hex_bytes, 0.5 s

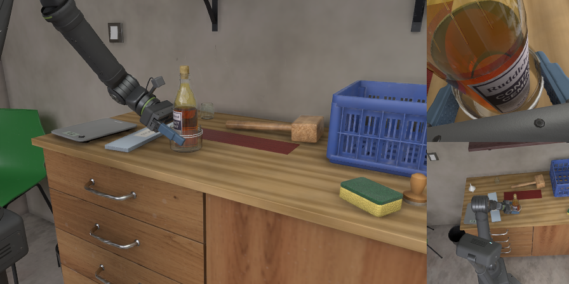R -67 269 903, 80 50 -34, -39 0 -92, 82. Camera 320, 0 30 95, 100 0 0

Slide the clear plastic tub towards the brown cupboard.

8898428F5800800800452
